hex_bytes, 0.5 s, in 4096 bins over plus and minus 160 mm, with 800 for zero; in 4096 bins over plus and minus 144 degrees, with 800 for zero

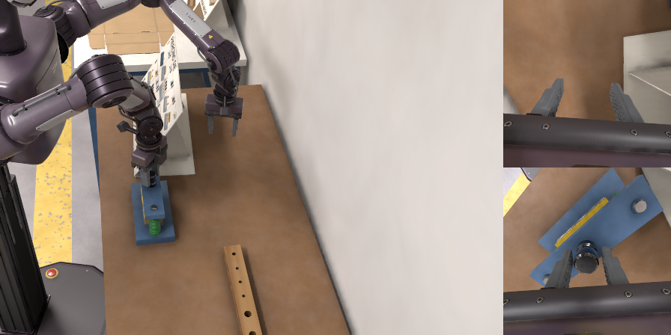R -179 1239 1191, 0 100 -1, 42 1 91, 38. L 16 1249 1418, 0 100 -1, -100 0 8, 62. Base. Camera 1401, 6 70 71, 100 -8 0

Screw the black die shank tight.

7FC8038047FF806975FF08008008008008008006FC800800800
